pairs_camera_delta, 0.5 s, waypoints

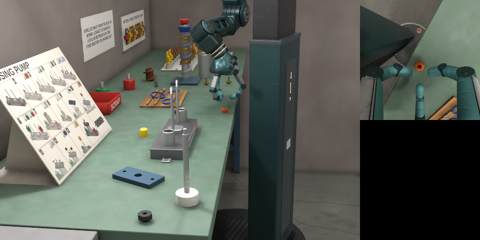R 153 -70 1687, 4 95 30, -99 -1 16, 35, tips 0 -26 136, 22 13 136, -23 13 137. Base. Camera 477, -3 -96 -29

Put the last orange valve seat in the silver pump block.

position x=+2 y=+38 z=+11 rotation rx=+0.0 ry=+0.0 rz=+0.2 grip=-1 thumb thumb_x=+0 thumb_y=+0 thumb_z=+0 index index_x=+0 index_y=+0 index_z=+0 middle middle_x=+0 middle_y=+1 middle_z=+0 | base forward=+0 left=+0 turn_left=+0.0
